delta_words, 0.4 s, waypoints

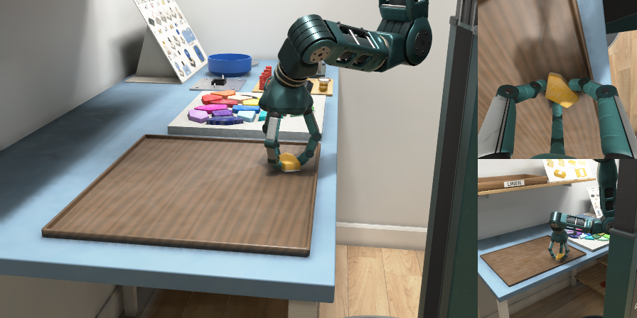R 87 368 1095, 0 100 0, 49 0 -87, 41, tips 0 -28 152, 26 15 152, -25 14 152. Base. Camera 395, 0 32 95, 100 0 0

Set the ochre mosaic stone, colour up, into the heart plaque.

R left 22 up 39 away 5 tipnear 2 cw 4 tipleft 5 close 15t500505498i494496498m506497498
